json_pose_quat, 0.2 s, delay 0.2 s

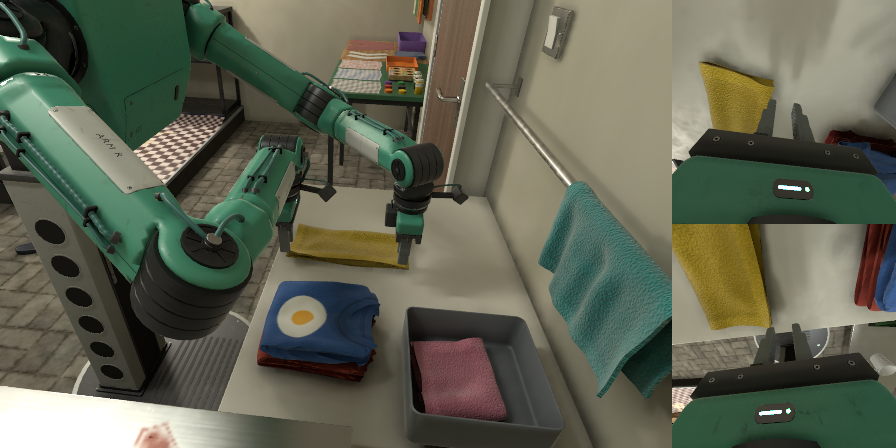R 392 -52 65, -1 7 -100, 2 -100 -7, 24. L 640 -59 65, 0 7 -100, -1 -100 -7, 24. Base. Camera 561 -734 571, -8 83 -55, 99 11 3
{"right": {"position": [0.392, -0.052, 0.065], "rotation": [0.034, -0.999, -0.009, 0.004], "gripper": 0.024}, "left": {"position": [0.640, -0.059, 0.065], "rotation": [0.036, -0.999, 0.003, 0.000], "gripper": 0.024}, "base": [0.000, 0.000, 0.000]}

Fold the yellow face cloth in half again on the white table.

{"right": {"position": [0.408, -0.056, 0.076], "rotation": [0.028, -0.995, -0.097, 0.004]}, "left": {"position": [0.642, -0.029, 0.076], "rotation": [0.028, -0.995, 0.093, -0.002], "gripper": 0.029}}
